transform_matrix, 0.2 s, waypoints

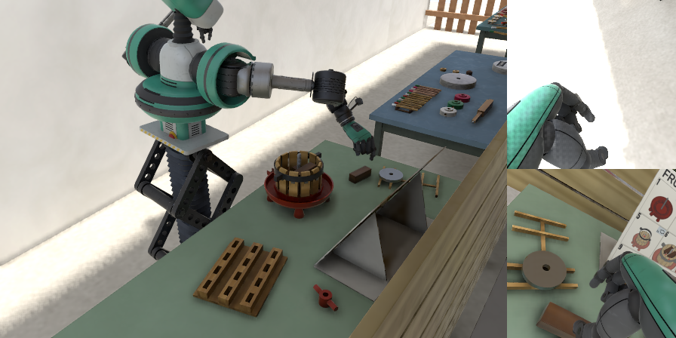R 479 -433 866, 9 -14 -99, -15 -98 13, 32, tips 15 15 124, 15 79 125, 6 43 74, -10 40 66, -22 39 60. L 481 467 1155, 0 -1 -100, -94 -34 1, 22, tips 15 -21 124, 15 -73 125, 7 -43 74, -10 -40 66, -21 -39 59. Base. Camera -825 -1187 1695, 59 62 -52, 71 -70 -3
right matrix: 0.985 -0.150 0.088 0.479 -0.137 -0.980 -0.141 -0.433 0.107 0.127 -0.986 0.866; gripper: 0.032; thumb: 0.015 0.015 0.124; index: 0.015 0.079 0.125; middle: 0.006 0.043 0.074; ring: -0.010 0.040 0.066; little: -0.022 0.039 0.060
left matrix: 0.345 -0.939 -0.005 0.481 -0.939 -0.345 -0.007 0.467 0.005 0.007 -1.000 1.155; gripper: 0.022; thumb: 0.015 -0.021 0.124; index: 0.015 -0.073 0.125; middle: 0.007 -0.043 0.074; ring: -0.010 -0.040 0.066; little: -0.021 -0.039 0.059
base: 0.000 0.000 0.000

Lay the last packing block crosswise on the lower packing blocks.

right matrix: 0.985 -0.150 0.087 0.481 -0.137 -0.980 -0.141 -0.432 0.107 0.127 -0.986 0.862; thumb: 0.015 0.014 0.124; ring: -0.010 0.040 0.065; little: -0.021 0.039 0.060
left matrix: 0.345 -0.939 -0.006 0.482 -0.939 -0.345 -0.007 0.467 0.004 0.008 -1.000 1.154; index: 0.015 -0.072 0.125
